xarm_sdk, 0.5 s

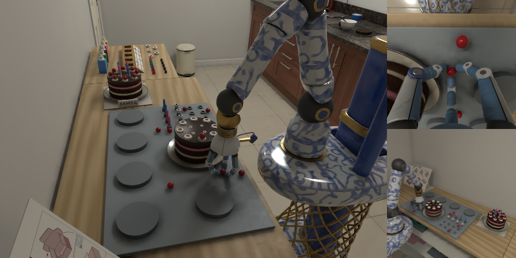R 379 57 28, 0 0 -100, 49 87 0, 23, tips 0 -20 146, 16 9 147, -17 10 147. Base. Camera 631 716 645, -19 -82 -55, -98 21 2
arm.set_servo_cartesian([378.9, 56.9, 28.3, -179.7, -0.1, 150.9])
arm.set_gripper_position(136)
arm.move_thumb(0.0, -19.7, 146.4)
arm.move_index(16.4, 9.2, 146.7)
arm.move_middle(-16.9, 9.7, 146.5)
base.move(0.0, 0.0, 0.0)

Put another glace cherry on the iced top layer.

arm.set_servo_cartesian([379.2, 56.5, 27.9, -179.7, -0.1, 150.8])
arm.set_gripper_position(10)
arm.move_thumb(0.0, -10.9, 144.3)
arm.move_index(7.0, 3.5, 142.6)
arm.move_middle(-8.1, 4.8, 143.3)
base.move(0.0, 0.2, 0.0)
